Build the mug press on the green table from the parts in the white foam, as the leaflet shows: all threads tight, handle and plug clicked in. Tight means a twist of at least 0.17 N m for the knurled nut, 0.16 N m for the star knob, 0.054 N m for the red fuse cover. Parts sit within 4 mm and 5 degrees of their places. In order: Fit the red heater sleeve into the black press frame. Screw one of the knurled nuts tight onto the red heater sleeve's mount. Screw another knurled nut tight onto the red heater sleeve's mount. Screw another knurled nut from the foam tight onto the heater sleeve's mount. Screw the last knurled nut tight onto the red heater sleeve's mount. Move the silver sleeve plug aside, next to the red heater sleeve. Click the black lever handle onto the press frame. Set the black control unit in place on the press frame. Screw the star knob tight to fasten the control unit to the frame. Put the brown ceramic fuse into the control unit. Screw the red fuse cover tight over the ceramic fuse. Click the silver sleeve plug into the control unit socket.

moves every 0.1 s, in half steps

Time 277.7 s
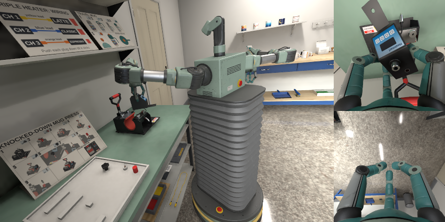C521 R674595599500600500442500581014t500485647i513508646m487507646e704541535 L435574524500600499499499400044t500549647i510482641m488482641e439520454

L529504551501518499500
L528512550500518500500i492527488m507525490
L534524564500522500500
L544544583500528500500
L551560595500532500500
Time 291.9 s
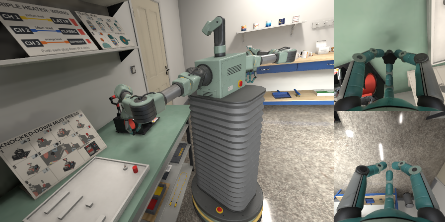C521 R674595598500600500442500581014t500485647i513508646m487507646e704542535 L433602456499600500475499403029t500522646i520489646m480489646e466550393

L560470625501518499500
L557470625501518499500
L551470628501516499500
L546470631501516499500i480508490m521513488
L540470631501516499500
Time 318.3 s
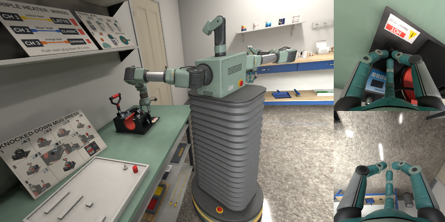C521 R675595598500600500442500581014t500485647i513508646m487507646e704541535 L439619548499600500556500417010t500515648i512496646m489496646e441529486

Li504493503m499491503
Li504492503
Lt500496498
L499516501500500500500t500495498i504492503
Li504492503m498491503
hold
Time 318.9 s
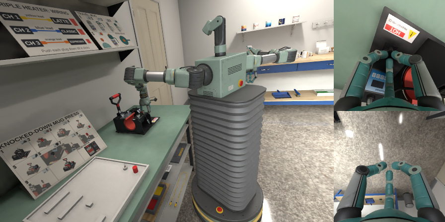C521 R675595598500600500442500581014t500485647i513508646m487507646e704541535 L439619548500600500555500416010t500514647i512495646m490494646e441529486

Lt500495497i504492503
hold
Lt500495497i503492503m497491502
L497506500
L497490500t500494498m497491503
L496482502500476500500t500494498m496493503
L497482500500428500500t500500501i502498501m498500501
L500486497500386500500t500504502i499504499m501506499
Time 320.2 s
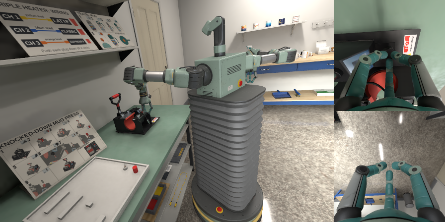C521 R674595599500600500442500581014t500485647i513508646m487507646e704541535 L439617549500600499598500518010t500513647i511493647m489493647e441528485

L498498496501350501500
L498498496501350501500
L501498496501352501500
L500498497500352500500
L501498499500352500500e500506500
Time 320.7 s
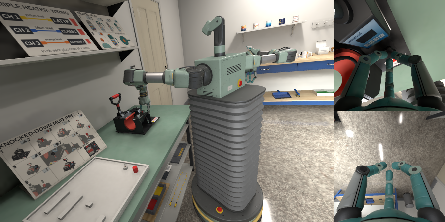C521 R674595599500600500442500581014t500485647i513508646m487507646e704541535 L439617549500600500530500596010t500513647i511493647m489494647e440531484

L499498499500350500500
L500498497500350500500
L500498497500350500500
L500498497500350500500
L500498497501350501500
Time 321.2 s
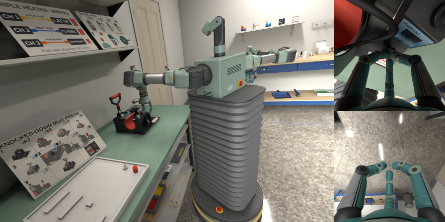C521 R674595599500600500442500581014t500485647i513508646m487507646e704542535 L439617549500600500437500578010t500513647i511493647m489494647e440533483

L500498497501350501500
L500498497500352500500
L501500496501352499500
L500498497500352500500e499514499
L500498497500350500500
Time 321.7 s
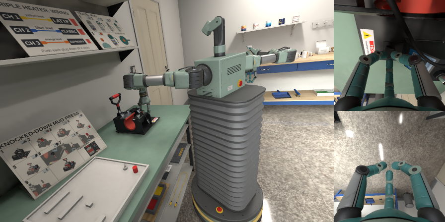C521 R674595599500600500442500581014t500485647i513508646m487507646e704541535 L439617549500600500405500470010t500513647i511493647m489494647e439537481

L499496499500350500500
L500500497500376500500
L500498497500422500500
L500498497
hold
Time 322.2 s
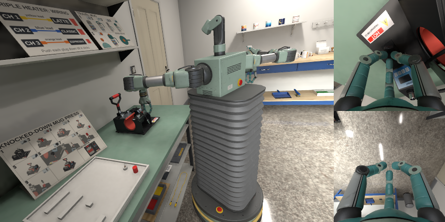C521 R674595599500600500442500581014t500485647i513508646m487507646e704541535 L439617549500600499452499412010t500513647i511493647m489494647e439539481

hold
hold
L501506499
L500516497
L500522497
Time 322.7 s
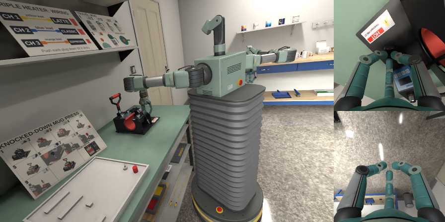C521 R674595599500600500442500581014t500485647i513508646m487507646e704541535 L439618549500600499453499412010t500513647i511493647m489494647e439540481

L500524497501508501500
L500518497500548500500
L501518496500594500500m500499500
L498516496499630499500
L498516496499646499500i502500501
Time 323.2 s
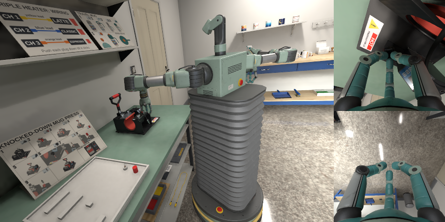C521 R675595599500600500442500581014t500485647i513508646m487507646e704541535 L439619549500600500415500447007t500511646i509494646m489495646e439540482

L498516496500650500500m499498501
L498516496500652500500t500502501m499498501
L498516496500652500500i503500501m499497501
L498516496500652500500t500503502i503500502
L498514496500650500500t500504502m498497502
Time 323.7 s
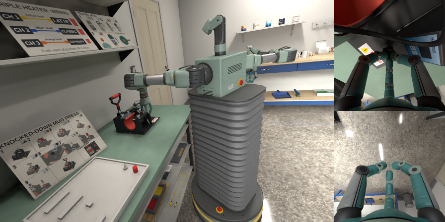C521 R674595599500600500442500581014t500485647i513508646m487507646e704541535 L439619549500600500414500551006t500510645i510493646m490494646e439537483

L497514494500650500500i503500502e503484511
L498514496500652500500t500506502i504501502e503486508
L498516496500652500500
L497516494499652501500t500506502m497498502
L497514494500652500500t500505503i505501503
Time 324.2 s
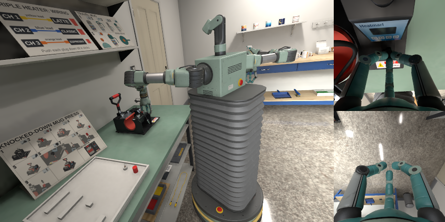C521 R675595599500600500442500581014t500485647i513508646m487507646e704541535 L439619549500600500505500600008t500512646i510494646m489494646e440533484

L497516494500650500500t500505503i505501503m497497503
L497516494500650500500i506501503
L498516496500652500500
L498516496499652501500i506500502
L498516496499652501500i506499502m498495502
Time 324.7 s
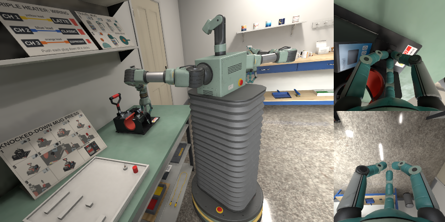C521 R674595599500600500442500581014t500485647i513508646m487507646e704541535 L439619549500600500591500542009t500513647i511495647m488495647e440531485

L498516496500652500500m499495502
L497516494500652500500i505498502
L497516494500650500500m499495502
L497516494500650500500i505497502
L497516494499644501500i504497502m499495502
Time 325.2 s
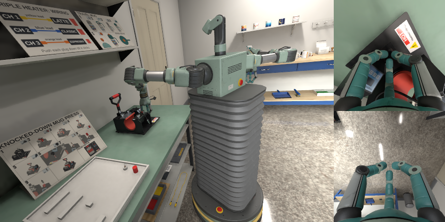C521 R675595599500600500442500581014t500485647i513508646m487507646e704541535 L440619549500600500580500440010t500514647i512495647m489494647e441529486

L496516496499604501500
L496514496i503497502
L497500494500522500500
L498484493t500502501m498496501
L498482493i503498501m497497501
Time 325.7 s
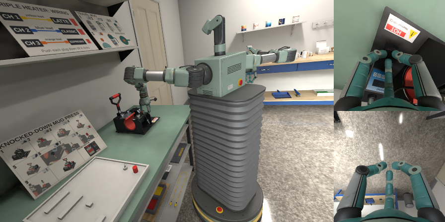C521 R674595599500600500442500581014t500485647i513508646m487507646e704541535 L439618549500600500554500416015t500516648i514493648m489490648e441528486

Lt500499500i501499500m498500500
Lt500497499i497501499m500503499
Li496501499m501504499
Lt500498499i497501499
Lt500499499i498501499
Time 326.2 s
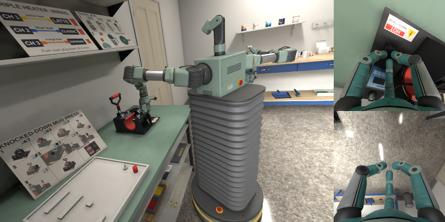C521 R674595599500600500442500581014t500485647i513508646m487507646e704541535 L439617549500600500554500416011t500513647i512493647m488493647e441527485

L499498499500482500500t500507499i506497499m494497499
L500498497500450500500t500515499i513493499m488493499e502498507
L500498497500420500500t500514500
L500498497500402500500
L500498497500398500500
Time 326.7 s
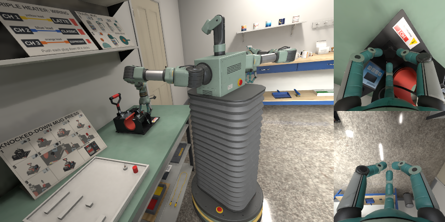C521 R674595599500600500442500581014t500485647i513508646m487507646e704541535 L439617549500600500585500448038t500527647i524487646m477487646e441526486

L500498497500396500500
L500498497500414500500
L500498497500446500500
L500504497
L500514497
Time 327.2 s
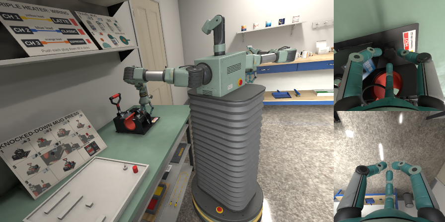C521 R674595599500600500442500581014t500485647i513508646m487507646e704541535 L439617549500600499600500492039t500528647i524486646m476486646e441528485

L500524497
L500528497
L500524497
L500516497
L501508499
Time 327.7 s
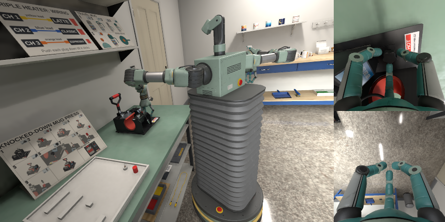C521 R674595599500600500442500581014t500485647i513508646m487507646e704541535 L439622549500600499600500492039t500528647i524486646m476486646e441531486

hold
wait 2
Lt500496500i497502500m503502500
Lt500488500i490505500m510505500
Lt500488500i490505500
Lt500499499i499500499m502501499
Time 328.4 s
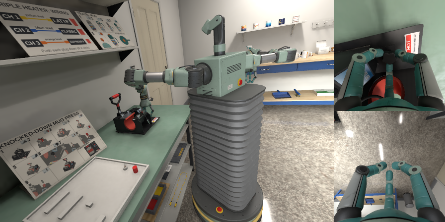C521 R674595599500600500442500581014t500485647i513508646m487507646e704541535 L439623549500600499600500492032t500523647i521488647m478487647e441531486

Lt500493495i490506494m512508493
Lt500485491i480512487m522514486
Lt500486493i482511490m520512489
Li484509492m518511491
Lt500485493i482511490m520512489
Lt500487494i485509492m517511491
hold
Lt500486494i484510491m519512490
Lt500484492i481512489m521513488
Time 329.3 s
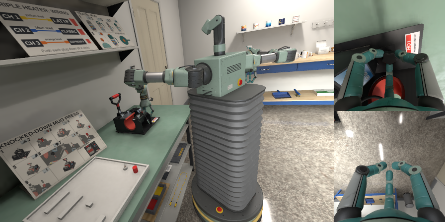C521 R674595599500600500442500581014t500485647i513508646m487507646e704541535 L439623549500600499600500492029t500522646i519489645m479488646e441531486

L500496500501506499500t500481490i478514486m525515485
L500496500501518499500
L501496499501530501500
L501496499501536501500
L500496497501532501500
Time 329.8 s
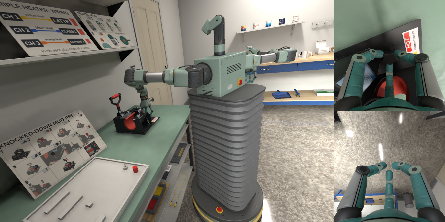C521 R674595599500600500442500581014t500485647i513508646m487507646e704541535 L439623549500600500597500476029t500522646i518488645m478489646e441531486

hold
Li480516487
hold
L500496497500502500500m527512485
hold
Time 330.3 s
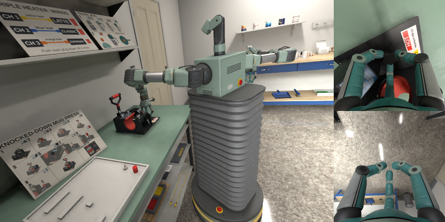C521 R674595599500600500442500581014t500485647i513508646m487507646e704541535 L439623549500600500595500470029t500522646i518488645m478490646e441531486

Li481517487
L500496497500504500500
L500496497500516500500
L500496497500532500500
L500496497500542500500t500480491i477515486m527514485
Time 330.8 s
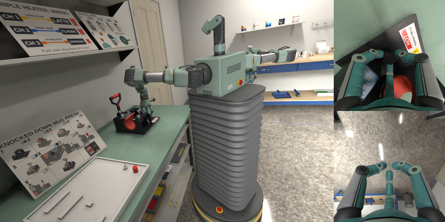C521 R674595599500600500442500581014t500485647i513508646m487507646e704541535 L439623549500600499592500460029t500522646i518488645m479489646e441531487

L500496497501548499500
L500496497501548499500
L500496497500548500500
L498496496501548501500
L498496496501546501500
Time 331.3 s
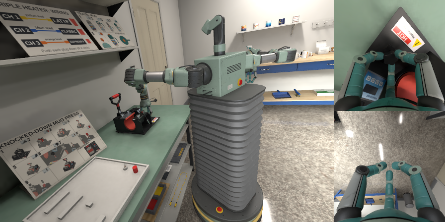C521 R674595599500600500442500581014t500485647i513508646m487507646e704541535 L439623549500600499573500432029t500522646i514485645m476493646e441530487

L497496494501534501500t500479490m530511484
L497496494500520500500
hold
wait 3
Lt500489495i490510494m517505493
Lt500501500i499500500m501500500
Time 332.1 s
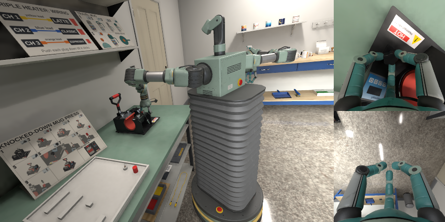C521 R674595599500600500442500581014t500485647i513508646m487507646e704541535 L439623549500600499565499424030t500522646i513484645m475493646e441530487

Lt500502500i501499500m499499500
Lt500502500i502499500m498499500
Lt500501500m498499500
hold
Lm498498500
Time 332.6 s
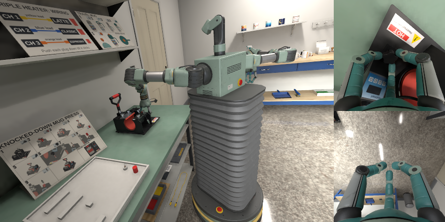C521 R674595599500600500442500581014t500485647i513508646m487507646e704541535 L439623549500600499565500424034t500525646i516482646m474493646e441530487

Li500501499m497498500
L500488497
L500470497m497498501
L500446497i500501499m497498501
L500426497m499499500
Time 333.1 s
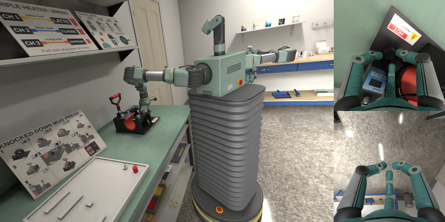C521 R674595599500600500442500581014t500485647i513508646m487507646e704541535 L439618549500600499565500424036t500525646i516483644m471491647e441528486

L501414496t500501500i503501501m502497500
L501408496i505502502m504495500
L500412497t500502500i506502502m504494500
L500424497m504495500
L500446497i503501501m503496500
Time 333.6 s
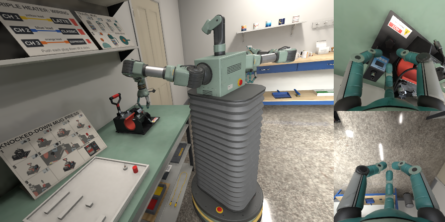C521 R674595599500600500442500581014t500485647i513508646m487507646e704541535 L439600549500600500565500424038t500527646i522486646m476485646e442518483

L500470497m502498500
Lm501500500
Lm500502500
Lm499503500
hold
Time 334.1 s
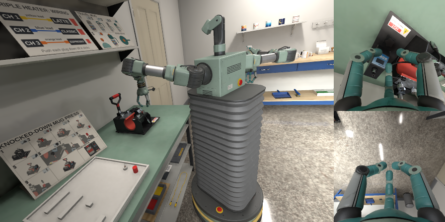C521 R674595599500600500442500581014t500485647i513508646m487507646e704541535 L439598549500600499565500424038t500527646i523486647m477485646e442516482

hold
hold
hold
hold
hold
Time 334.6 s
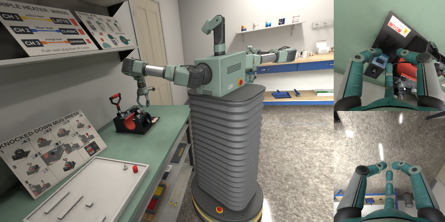C521 R674595599500600500442500581014t500485647i513508646m487507646e704541535 L439598549500600499565500424038t500527646i523486647m477486646e442516482

hold
hold
hold
hold
hold
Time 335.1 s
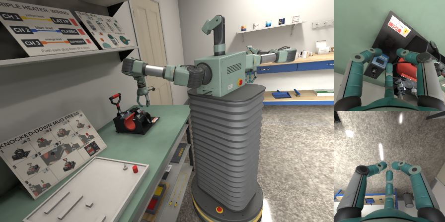C521 R674595599500600500442500581014t500485647i513508646m487507646e704541535 L439598549500600499565500424038t500527646i523486647m477486646e442516482

hold
hold
L502484483500486500500t500495500i496503500m504503500e502486489
L507472463500470500500
L515464430500440500500i495503500e490488428
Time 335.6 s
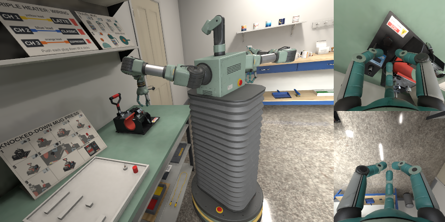C521 R674595599500600500442500581014t500485647i513508646m487507646e704541535 L440596546500600499572500431031t500523646i520488647m479488646e443514480

L522464398500414500500t500496500i496502500m504502500e484500396
L524468381501394501500t500495498i493504497m507504497e486504376
L525474377501390501500t500498500i499501500m502501500e493504377
L524480387501398499500t500495498i493505496m506504497e499508388
L521488400500412497500t500501501i502499501m499499501e501520401
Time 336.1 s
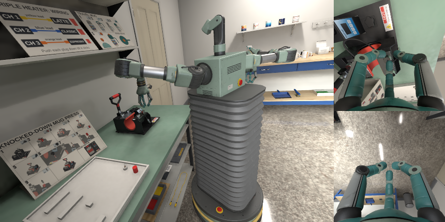C521 R674595598500600500442500581014t500485647i513508646m487507646e704541535 L445590522500600500600500496018t500518645i514492645m485492645e440514456

L515496424499434499500t500497499i495503498m504502498e501530422
L511498443500452500500t500502501i504498502m497498502
L509502440500450500500
L509504425500438500500t500502501
L510506406499418499500
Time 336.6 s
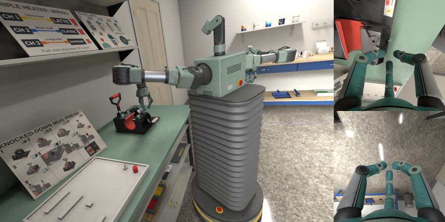C521 R674595599500600500442500581014t500485647i513508646m487507646e704541535 L447591508500600500592500539022t500519646i517491646m483490646e441520440

L508508396499402499500
L507510388500392500500
L506514384500386500500
L504514382500386500500
L504514382500384500500
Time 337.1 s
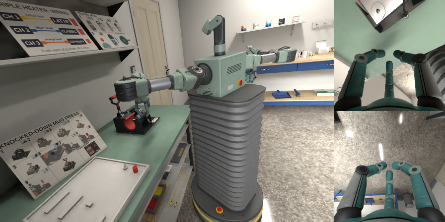C521 R674595599500600500442500581014t500485647i513508646m487507646e704541535 L448593484500600501537499593023t500519646i517491646m483490647e448533416

L502514382499386499500
L497514384499386499500
L490514386499386499500
L486512387497386500500
L481512388497384500500
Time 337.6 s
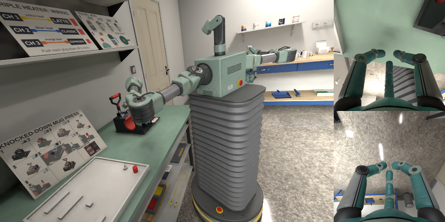C521 R674595599500600500442500581014t500485647i513508646m487507646e704541535 L446597460500600501455499589023t500519646i517491646m483490647e464550395

L478514391497386500500
L475514391499386501500
L474514392499386501500e574514451
L471514392499386501500e569504457
L467512394499386499500e558490463
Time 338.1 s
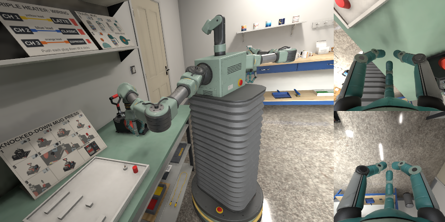C521 R674595598500600500442500581014t500485647i513508646m487507646e704541535 L440600437500600501403500526023t500519646i517491646m483490647e480556384

L463512396500386500500e550498472
L460514399500386500500e539492478
L457514399499386501500
L456514400497386500500e522494488
L456512400497386500500e514502494
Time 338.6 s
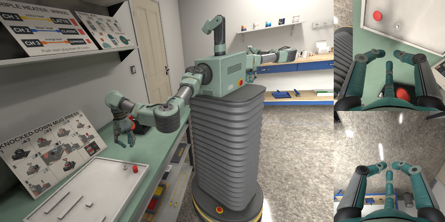C521 R674595598500600500442500581014t500485647i513508646m487507646e704541535 L431603416500600500416500445023t500519646i517491646m483490647e489555379

L457514404500390500500e510498495
L467524427499414501500e507504498
L478532453499446501500
L489526479499474501500
hold
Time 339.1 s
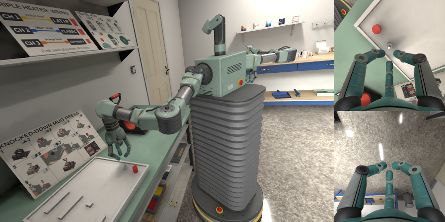C521 R674595598500600500442500581014t500485647i513508646m487507646e704541535 L426608404500600500451500413023t500519646i517491646m483490647e490557378

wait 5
L501498501
hold
hold
hold
L501508501500518500500
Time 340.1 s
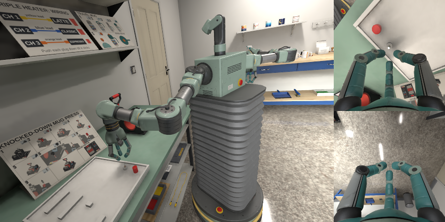C521 R674595598500600500442500581014t500485647i513508646m487507646e704541535 L426609404500600500452500412023t500519646i517491646m483490647e490557378

L500518503500536500500
L500528503500558500500
L497532503500566500500e497498500
L497536503500556500500e499506501
L499536501500536500500
